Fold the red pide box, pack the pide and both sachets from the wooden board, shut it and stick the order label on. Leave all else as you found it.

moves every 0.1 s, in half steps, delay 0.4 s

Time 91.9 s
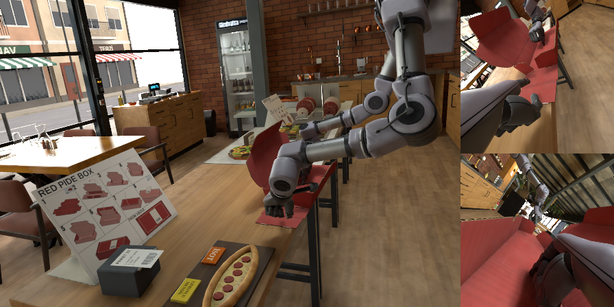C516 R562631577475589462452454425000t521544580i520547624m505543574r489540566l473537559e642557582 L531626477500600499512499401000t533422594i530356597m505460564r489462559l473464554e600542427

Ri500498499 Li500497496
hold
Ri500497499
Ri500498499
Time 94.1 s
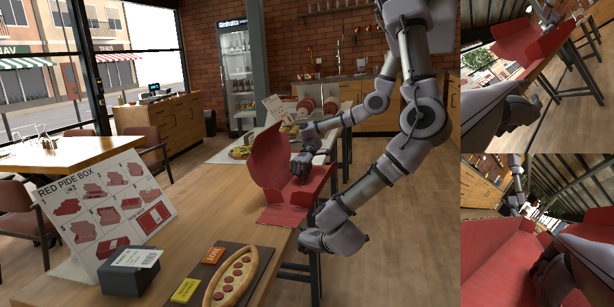C516 R562632578475589462452455425000t521544580i521550625m505543574r489540566l473537559e642557582 L547650473488595530536533413000t533422594i530356596m505460564r489462559l473464554e605546432

L497426532486530497500i501496494
L504430544486530497500
L508436552486530499500
L515446563484530499500
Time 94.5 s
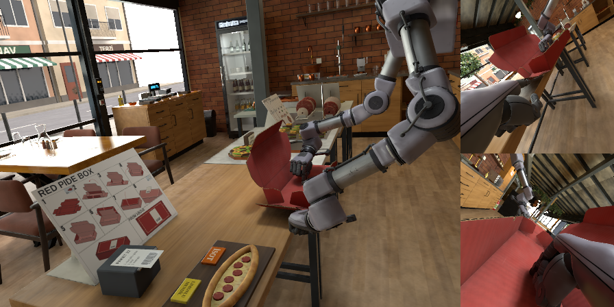C516 R562632578475589462452455425000t521544580i521550625m505543574r489540566l473537559e642557582 L544635477493596527523527407000t533422594i530356596m505460564r489462559l473464554e606539423

L519458569484528501500
L523470571486520501500i501496494
L529486563492510500500
Ri500501500 L530502555i501496494
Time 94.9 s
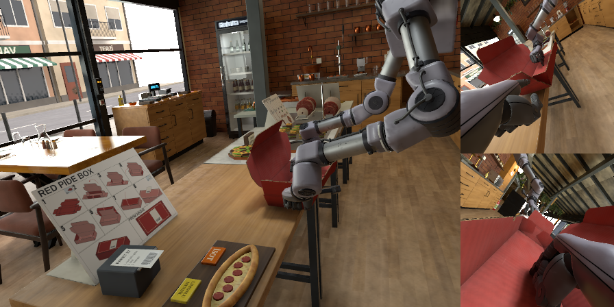C516 R562632578475589462452455425000t521544580i521550625m505543574r489540566l473537559e642557582 L543620485499599517502517401000t533422594i530356596m505460564r489462559l473464554e604537421

L526516541i501496494
L517516521
L508508504i501496494
L495496478i501496494
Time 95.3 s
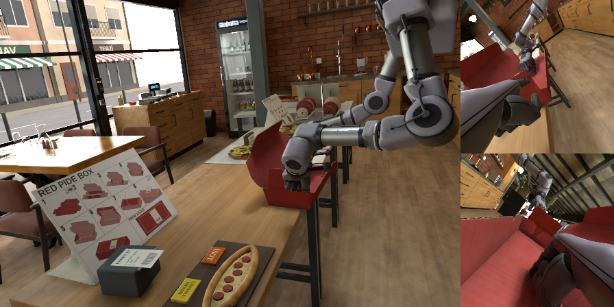C516 R562632578475589462452455425000t521544580i521550625m505543574r489540566l473537559e642557582 L547614499501600507488507401000t533422594i531354594m505460564r489462559l473464554e609546432

L482488457
L469484435498502500500i500499498
L459488424498504500500i500502503
L446496416500508498500i499504506
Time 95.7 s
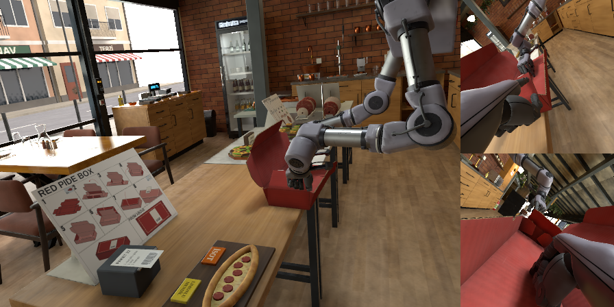C516 R562632578475589462452455425000t521544580i521550625m505543574r489540566l473537559e642557582 L550615504501600507488507401001t533422594i531352591m505460564r489462559l473464554e612551439

L437500419500512498500i499504505
L421496431500520500500
L418490451500526500500i500499499
L445492474500520500500i500497496
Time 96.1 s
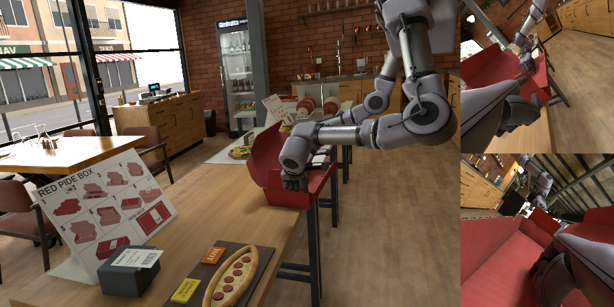C516 R562632578475589462452455425000t521544580i521550625m505543574r489540566l473537559e642557582 L544613493501600507486507401001t533422594i531351589m505460564r489462559l473464554e604542427

L482498489
Li500499499
Li500499499
Ri500501500 L498500500498500500500
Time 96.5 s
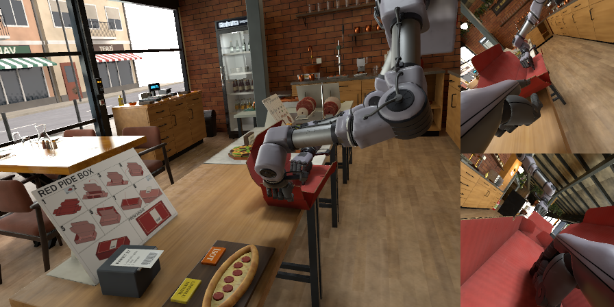C516 R562632578475589462452455425000t521544580i521550625m505543574r489540566l473537559e642557582 L528611480502600507474508404000t533422594i530357597m505460564r489462559l473464554e588537426

L464500510494498500500
L425502521492496502500i500501500
L401502532490494502500
L403506534488496503500i500502502
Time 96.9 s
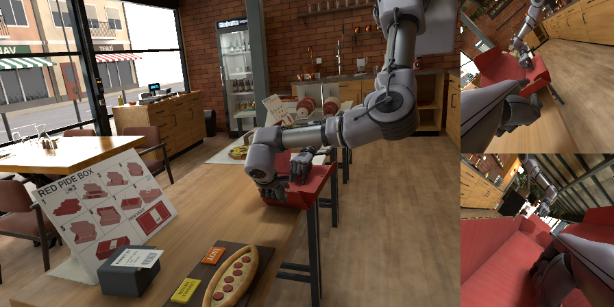C516 R562632578475589462452455425000t521544580i521550625m505543574r489540566l473537559e642557582 L525611479502600507470508405000t533422594i531355595m505460564r489462559l473464554e585538428

L418522540490496502500
L434540549494498502500
L454556560
L471562567
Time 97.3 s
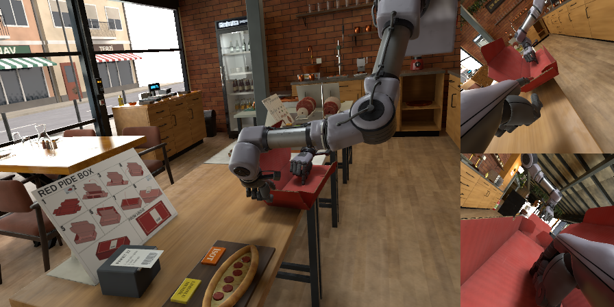C516 R562632578475589462452455425000t521544580i521550625m505543574r489540566l473537559e642557582 L512611483501600503472503404000t533422594i530356595m505460564r489462559l473464554e577542441

L501560578498504502500
L528548583498506502500
L543534580498510502500
L541520572500510500500
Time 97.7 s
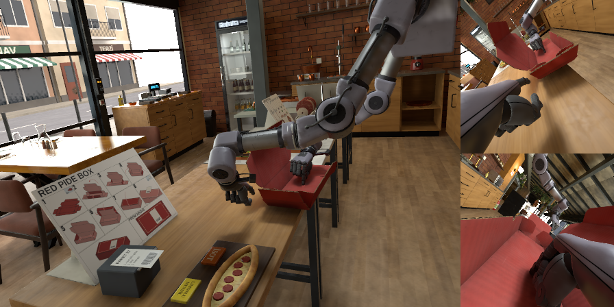C516 R562632578475589462452455425000t521544580i521550625m505543574r489540566l473537559e642557582 L497618493501600499474500403000t533422594i530357597m505460564r489462559l473464554e563543464

L539508564502512500500
L538502554502516500500
L533496529502522500500
L526490509500528498500
